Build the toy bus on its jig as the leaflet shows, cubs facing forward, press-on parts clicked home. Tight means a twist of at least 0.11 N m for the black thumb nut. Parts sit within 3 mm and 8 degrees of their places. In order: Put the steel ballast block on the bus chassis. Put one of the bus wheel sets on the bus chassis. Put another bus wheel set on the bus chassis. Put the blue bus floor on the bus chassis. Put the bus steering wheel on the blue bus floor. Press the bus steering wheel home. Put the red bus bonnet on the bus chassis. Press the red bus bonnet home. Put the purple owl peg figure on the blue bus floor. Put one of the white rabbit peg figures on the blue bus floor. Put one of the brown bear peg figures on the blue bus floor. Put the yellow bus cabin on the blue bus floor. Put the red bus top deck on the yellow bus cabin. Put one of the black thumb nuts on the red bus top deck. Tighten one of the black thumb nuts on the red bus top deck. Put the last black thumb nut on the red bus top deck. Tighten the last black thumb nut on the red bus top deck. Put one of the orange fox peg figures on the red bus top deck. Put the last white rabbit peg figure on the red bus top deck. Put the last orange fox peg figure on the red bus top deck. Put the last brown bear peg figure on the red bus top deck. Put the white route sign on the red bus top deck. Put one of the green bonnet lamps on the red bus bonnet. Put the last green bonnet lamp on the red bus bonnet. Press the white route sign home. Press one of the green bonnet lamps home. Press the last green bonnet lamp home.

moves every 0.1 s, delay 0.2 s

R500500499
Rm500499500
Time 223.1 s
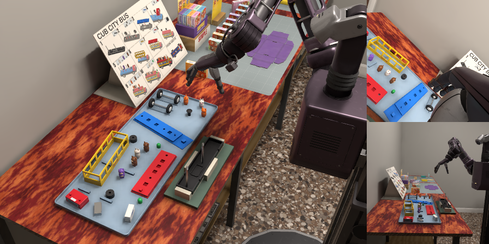C541 R517681491500600500408500540080t513490603i518589604m503590605r489590602l476588586e577616534

Ri498500500m500484499r500491501l500498501
Ri496500500m500463488r500464495l502480506
Ri496500500m501453468r502447473l505455497
Ri497500500m502465463r502458456l506449473
Rm501485474r502481463l503469461
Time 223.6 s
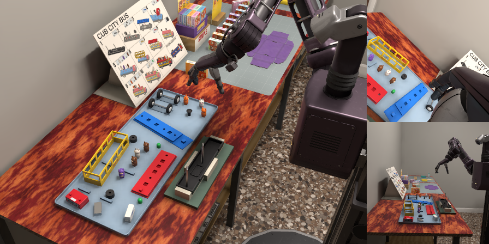C541 R517681491500600500408500540072t513490603i515589604m503561599r489564601l478575591e577616534

Rr501497482l501490471
Rm500499495l500500487
Rm500500496r500500496l501500495
R500498498
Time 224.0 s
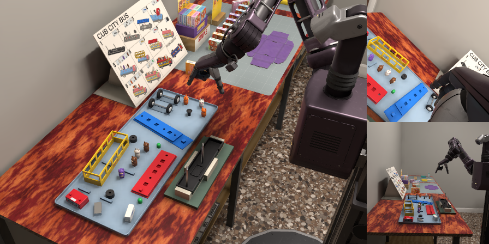C541 R517681491500600500408500540060t513489603i513589604m505536566r492533559l482532553e577616534

R500492498e500493500
R500485499e500485500
R500478499e500478500
R500473499e501476500
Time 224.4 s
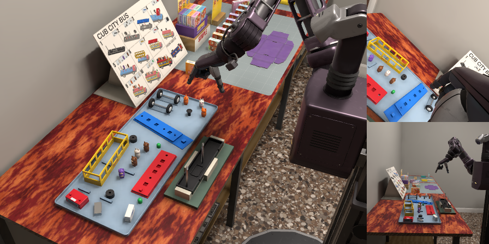C541 R517679491500600500408500540061t513489603i513589604m505537563r492533556l482533550e577615534

R500470498e502475500
R500474499e501476500
R500477499e500477500
R500478499e499477500
